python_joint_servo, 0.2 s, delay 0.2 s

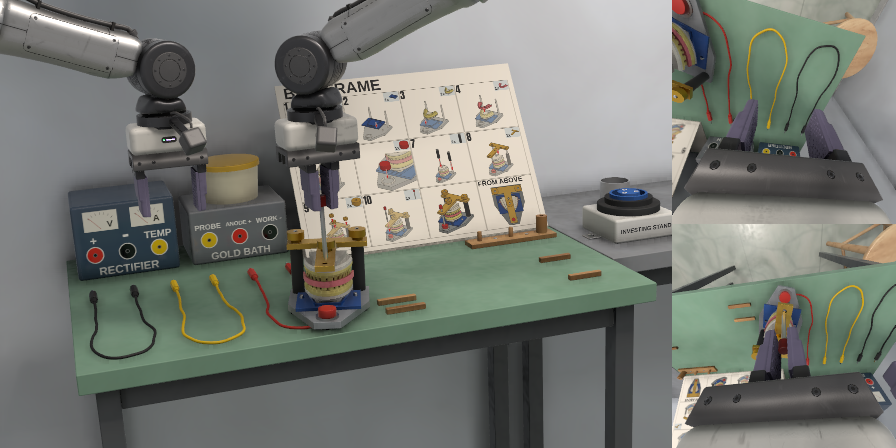R joints -54 0 -46 100 -40 -64 51, -93 21 1025, 0 0 -100, -2 100 0, 12. L joints -25 47 -69 119 -10 -70 79, -17 200 1027, 0 1 -100, 0 100 1, 60. Torso joints 746. Base. Camera -1326 369 1337, 93 -27 -26, -30 -95 -6
right.servo_j([-0.938, 0.000, -0.799, 1.751, -0.702, -1.109, 0.887])
right.gripper.move(0.012)
left.servo_j([-0.432, 0.813, -1.207, 2.084, -0.169, -1.218, 1.381])
left.gripper.move(0.060)
torso.move(0.746)
base.move(0.000, 0.000, 0.000)

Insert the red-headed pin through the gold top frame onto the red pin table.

right.servo_j([-0.926, -0.004, -0.793, 1.725, -0.699, -1.094, 0.893])
right.gripper.move(0.008)
